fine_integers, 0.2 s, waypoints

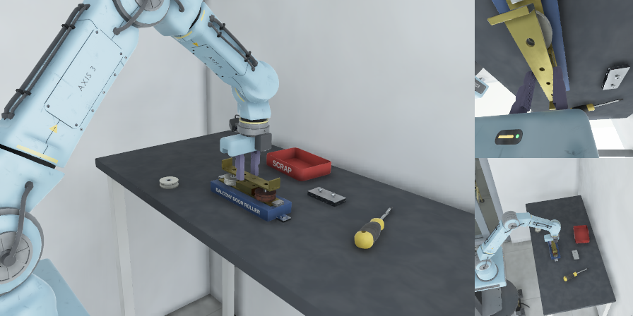R 599 85 70, 0 0 -100, 100 -1 0, 30. Base. Camera 9 -577 412, 60 73 -33, 77 -63 1
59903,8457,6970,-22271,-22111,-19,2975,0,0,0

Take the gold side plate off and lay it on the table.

58841,8432,8570,-22260,-22116,-1,2385,-23,0,0
